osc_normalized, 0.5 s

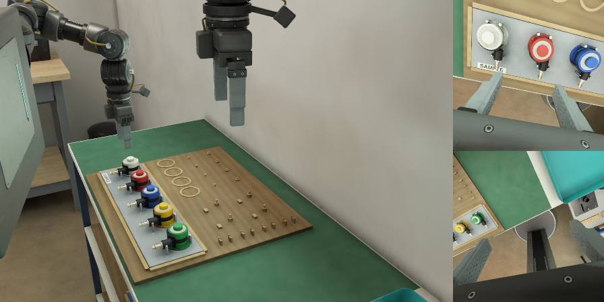R 456 -30 1308, 0 0 -100, 0 -100 0, 110. L 267 602 1002, 0 0 -100, 25 -97 0, 70. Base. Camera 317 -689 1539, 18 89 -42, 98 -21 -1

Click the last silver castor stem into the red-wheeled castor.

done
